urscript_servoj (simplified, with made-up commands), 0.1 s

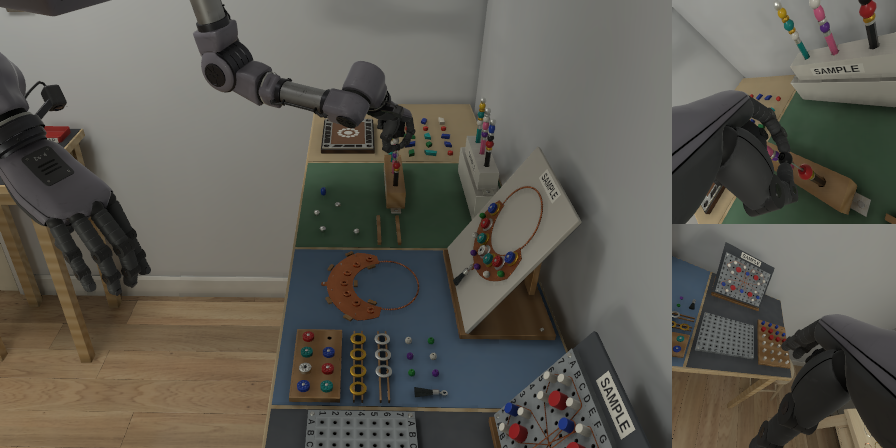R joints -17 71 133 38 -62 46, 430 -399 373, 0 0 -100, 100 0 0, 96, tips 15 -12 123, 26 105 124, 5 106 125, -16 106 122, -40 102 103. L joints 2 8 85 -31 -81 84, 428 434 139, 1 3 -100, -16 -99 -3, 4, tips 15 -32 108, 22 -57 110, 5 -44 67, -12 -41 59, -27 -39 54. Torso joints 783. Base. Camera 942 -742 777, -42 72 -55, 87 49 -1
right: servoj([-0.3030, 1.2337, 2.3157, 0.6713, -1.0850, 0.8083])
right: rq_move(0)
right: set_thumb([0.015, -0.012, 0.123])
right: set_index([0.026, 0.105, 0.124])
right: set_middle([0.005, 0.106, 0.125])
right: set_ring([-0.016, 0.106, 0.122])
right: set_little([-0.040, 0.102, 0.103])
left: servoj([0.0425, 0.1386, 1.4844, -0.5368, -1.4208, 1.4653])
left: rq_move(244)
left: set_thumb([0.015, -0.032, 0.108])
left: set_index([0.022, -0.057, 0.110])
left: set_middle([0.005, -0.044, 0.067])
left: set_ring([-0.012, -0.041, 0.059])
left: set_little([-0.027, -0.039, 0.054])
set_torso([0.783])
set_base([0.000, 0.000, 0.0000])

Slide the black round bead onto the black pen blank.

right: servoj([-0.3008, 1.2307, 2.3156, 0.6718, -1.0874, 0.8058])
left: servoj([0.0451, 0.1352, 1.4124, -0.5470, -1.3603, 1.5027])
left: rq_move(254)
left: set_thumb([0.016, -0.035, 0.107])
left: set_index([0.021, -0.054, 0.108])
left: set_ring([-0.011, -0.041, 0.059])
